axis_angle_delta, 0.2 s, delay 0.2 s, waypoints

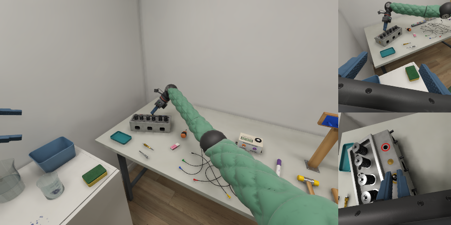R 1089 -96 87, 7 63 -77, 87 -41 -26, 11. L 687 417 328, 45 -81 -39, -88 -33 -33, 110. Camera 153 -14 636, 84 -18 -51, -21 -98 1

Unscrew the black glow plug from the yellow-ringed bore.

right position: 0.0 0.0 0.0; rotation: -0.83 -0.49 -0.26 0.1; gripper: 1.8
left position: 0.0 0.0 0.0; rotation: 0.46 -0.81 0.35 0.1
